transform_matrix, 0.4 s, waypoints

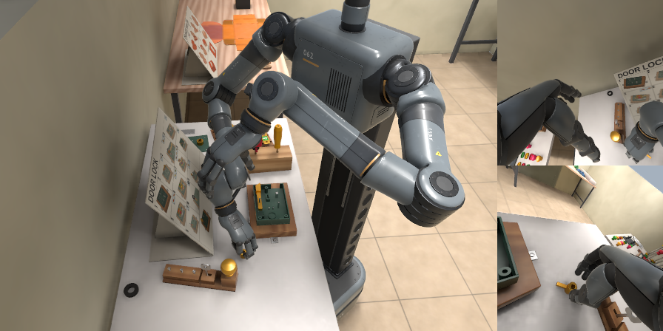R 451 36 51, 1 0 -100, 5 100 0, 30, tips 17 23 124, 26 70 124, 6 71 124, -13 41 67. L 514 65 424, 0 0 -100, -99 17 0, 96, tips 17 13 122, 29 -106 123, 6 -107 125, -18 -107 121. Base. Camera 849 549 1005, -46 -56 -69, -77 64 -1
right matrix: -0.999 0.052 0.007 0.451 0.052 0.999 0.004 0.036 -0.007 0.005 -1.000 0.051; gripper: 0.030; thumb: 0.017 0.023 0.124; index: 0.026 0.070 0.124; middle: 0.006 0.071 0.124; ring: -0.013 0.041 0.067
left matrix: -0.172 -0.985 0.003 0.514 -0.985 0.172 -0.004 0.065 0.003 -0.003 -1.000 0.424; gripper: 0.096; thumb: 0.017 0.013 0.122; index: 0.029 -0.106 0.123; middle: 0.006 -0.107 0.125; ring: -0.018 -0.107 0.121
base: 0.000 0.000 0.000

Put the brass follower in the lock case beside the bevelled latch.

right matrix: -0.998 0.065 0.009 0.452 0.065 0.998 0.005 0.035 -0.009 0.006 -1.000 0.046; index: 0.025 0.069 0.124
left matrix: -0.172 -0.985 0.002 0.514 -0.985 0.172 -0.004 0.065 0.004 -0.003 -1.000 0.423
